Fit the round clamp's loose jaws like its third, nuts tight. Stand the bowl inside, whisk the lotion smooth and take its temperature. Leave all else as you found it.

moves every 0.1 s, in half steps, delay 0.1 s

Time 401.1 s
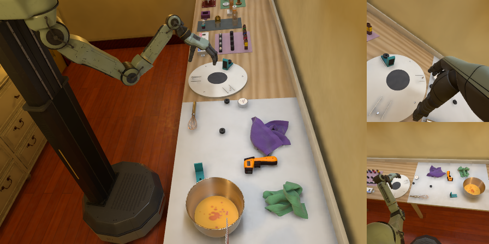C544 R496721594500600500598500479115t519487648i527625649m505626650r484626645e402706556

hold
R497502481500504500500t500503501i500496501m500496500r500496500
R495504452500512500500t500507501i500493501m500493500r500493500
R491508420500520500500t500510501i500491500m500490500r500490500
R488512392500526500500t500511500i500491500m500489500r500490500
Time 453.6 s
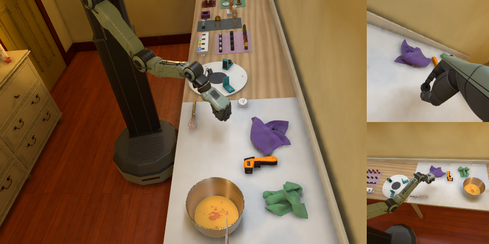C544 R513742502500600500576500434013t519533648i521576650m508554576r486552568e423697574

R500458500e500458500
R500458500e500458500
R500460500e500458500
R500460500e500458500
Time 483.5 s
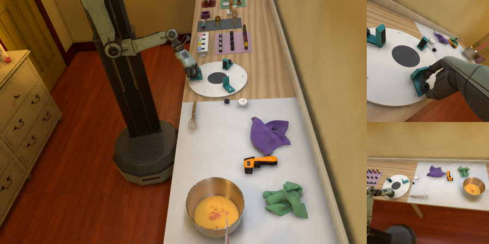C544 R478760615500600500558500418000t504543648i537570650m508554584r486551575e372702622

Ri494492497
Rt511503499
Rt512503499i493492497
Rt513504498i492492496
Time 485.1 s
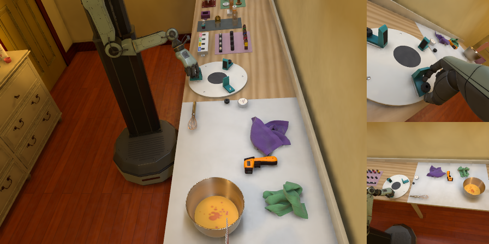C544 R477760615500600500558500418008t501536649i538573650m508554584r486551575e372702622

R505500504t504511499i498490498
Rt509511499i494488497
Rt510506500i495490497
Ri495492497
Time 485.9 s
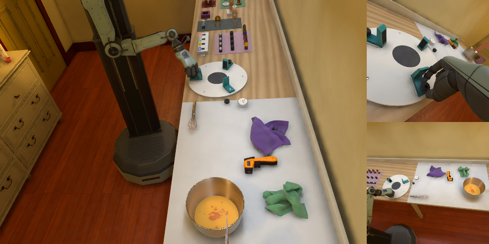C544 R478760615500600500558500419005t506540648i532573650m508554584r486551575e372702622

Rt515505498i493492496
Rt514507498i493491497
Rt513509498
Rt508509498
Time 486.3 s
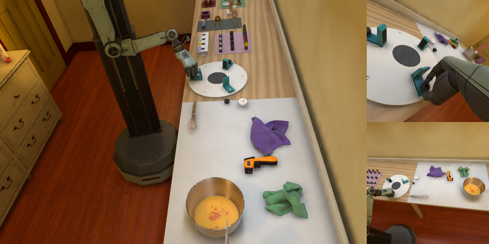C544 R478761615500600500558500419011t515535648i522576650m508554584r486551575e372702622

Rt506503499i500496498
Rt505496500i500503500
Rt504494500i500505500
hold
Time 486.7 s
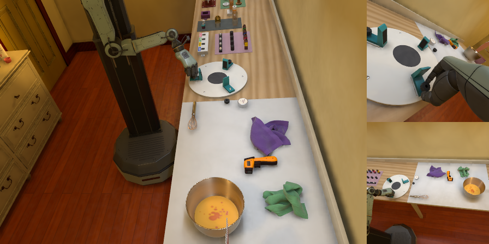C544 R478760615500600500558500419016t519531648i521579650m508554584r486551575e372702622

hold
hold
hold
Rm500500501
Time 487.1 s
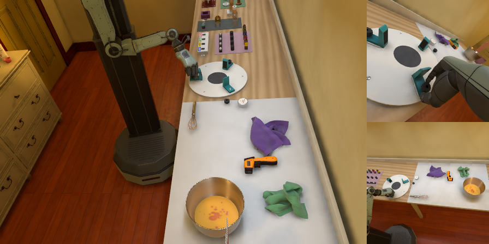C544 R478760615500600500558500419020t519528648i521581650m508554584r486551575e372702622

Rt500501500i499501500m500500503r500498504
Rt500501501
Rt500499501i499503500m500500502r500498504
Rm500500502
hold
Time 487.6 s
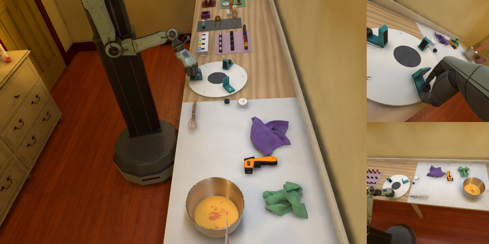C544 R478760615500600500558500419022t519528649i520584650m508554587r486548579e372702622

R500502500m500499502
hold
hold
R500500500
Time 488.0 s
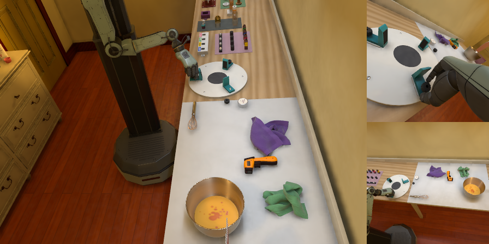C544 R478761615500600500558500419022t519528649i520585650m508553589r486548579e372702622

R500502500
hold
hold
R500502500
hold
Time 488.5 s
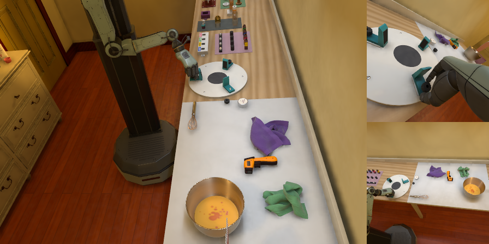C544 R478761615500600500558500419022t519528649i520585650m508553589r486548579e372702622

hold
hold
R500502500
hold
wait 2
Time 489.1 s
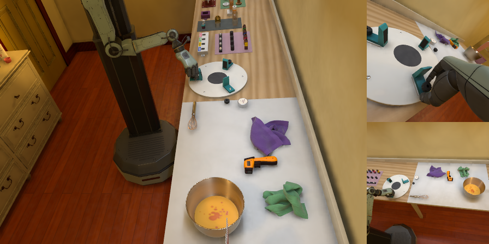C544 R478762615500600500558500419022t519528649i520585650m508553589r486548579e372702622

R500498500
R500496500
R500496500
R500496500
R500496500
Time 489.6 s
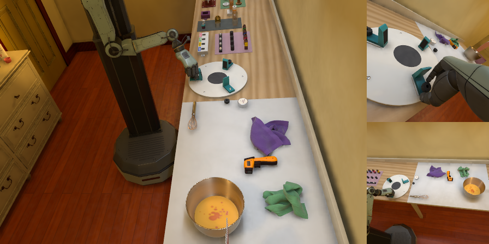C544 R478761615500600500558500419022t519528649i520585650m508553589r486548579e372702622

hold
R500498500
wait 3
Rt500505500i500497500
Rt500506500i500495500
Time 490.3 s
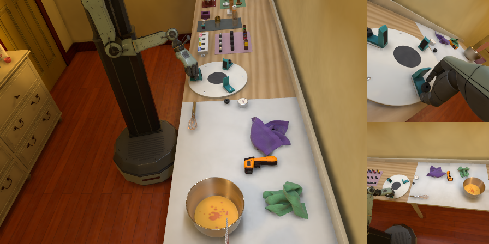C544 R478760615500600500558500419022t519528649i520585650m508553589r486548579e372702622

Rt500506500
Rt500501500i500495500
Ri501495500
Ri501495500
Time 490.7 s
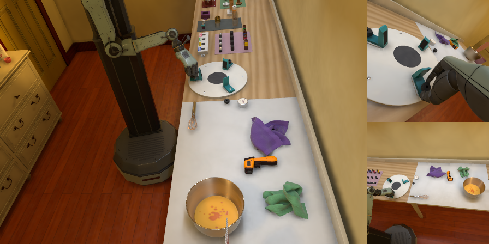C544 R478760616500600500558500419015t519532649i520579650m508553589r486548579e372702622

Rt500503499i500498499
Rt501508498i501495498m500500499r500500499
Rt501512497i501491497m500500496r500500496
Rt501513497i501490497
Rm500500496r500500496
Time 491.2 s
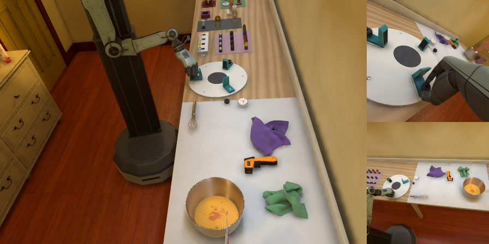C544 R478760616500600500558500419012t519533649i521577649m508553586r486548576e372702622

Rm500500496r500500497
Rm500500496r500500497
Rm500500496r500501497
hold
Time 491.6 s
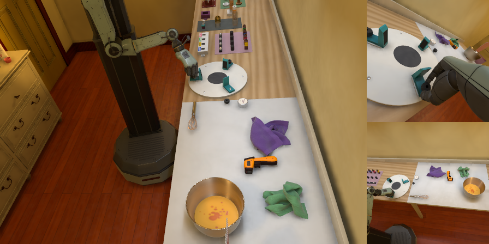C544 R478760616500600500558500419012t519533649i521577649m508553582r486548573e372702622

Rm500500496r500501497
hold
Rm500500497r500501497
hold
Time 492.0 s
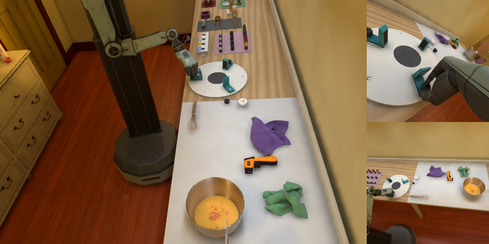C544 R478760616500600500558500419012t519533649i521577649m509553578r486550570e372702622

hold
R500500500500508500500m500501499r500501499
R500500500500520500500
R500498500500528500500
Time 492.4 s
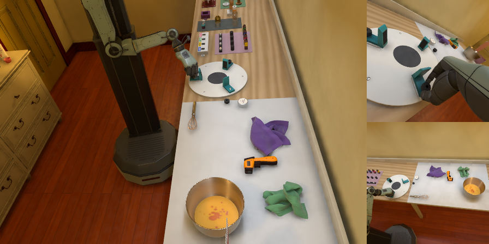C544 R478760615500600500552500415013t519533649i521577649m509554576r486551568e374702622

R500500500500530500500
R500500500500530500500
R500498500499530502500
R500500500499530502500
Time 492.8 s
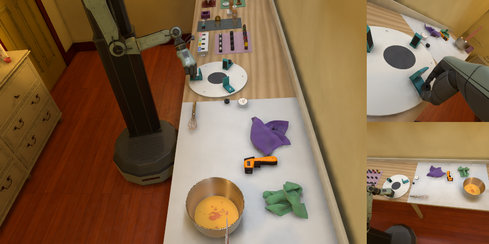C544 R478760616501600500534500406013t519533649i521577649m509554576r486551567e380702624

R500500500500530500500
R500498500500530500500
R501498498500530500500
R501500498499530502500
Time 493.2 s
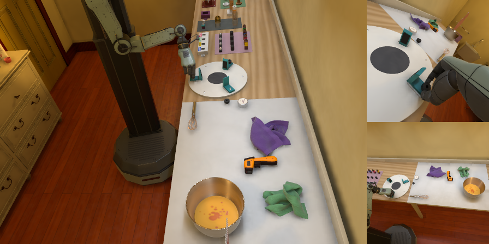C544 R478760616501600500512500401013t519533649i521577649m509554576r486551567e387701626

R500500500501530503500
R500498500502524501500
R501498498500512500500
hold
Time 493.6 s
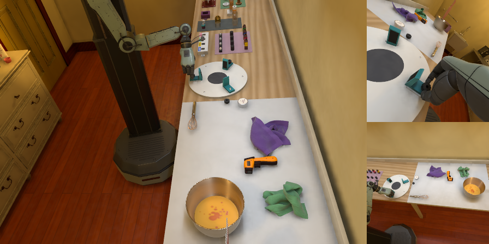C544 R478760616500600501492501400013t518533649i521577649m509554576r486551567e392700627

hold
R500500500t502506499i501495499
Rt500499500i500499500
Ri500501500
Rt500499500
Ri500501500
